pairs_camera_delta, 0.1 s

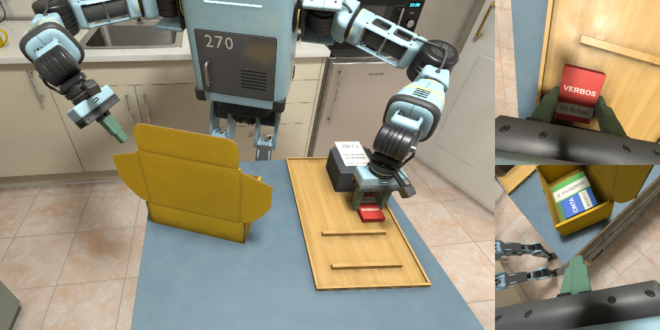R -323 -71 781, 51 74 44, -39 66 -64, 0. L 320 107 808, -3 76 65, -100 3 -8, 57. Base. Camera 612, 3 -77 -64

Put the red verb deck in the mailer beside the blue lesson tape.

R: position x=+0 y=+0 z=+0 | L: position x=+0 y=-4 z=-3 grip=-11
